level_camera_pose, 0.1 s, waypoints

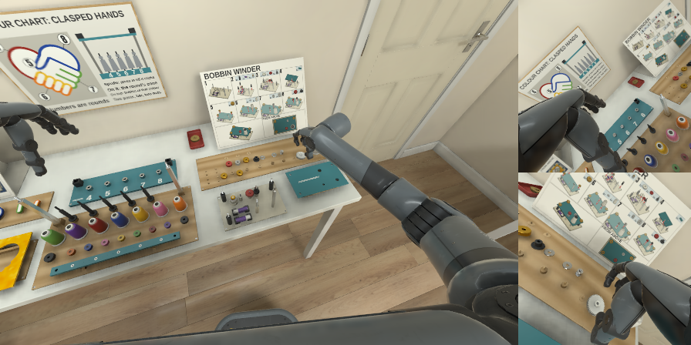R 174 608 589, -3 100 -1, -31 0 95, 29, tips 17 15 108, 27 78 109, 6 44 75, -13 40 66. L -435 321 318, -1 100 0, 9 0 -100, 96, tips 17 13 122, 29 -106 123, 6 -107 125, -18 -107 121. Base. Head -5 52. Camera 645, 0 79 62, 100 0 0
R543652397497600499469500595029t500500500i500500500m500500500r500500500 L391580330499600500509500400096t500500500i500500500m500500500r500500500 B500500500 E500500

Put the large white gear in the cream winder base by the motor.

R544656398497600499469500595029t500499500i501500500r499500500 L391580330500600500509500400096 E495497
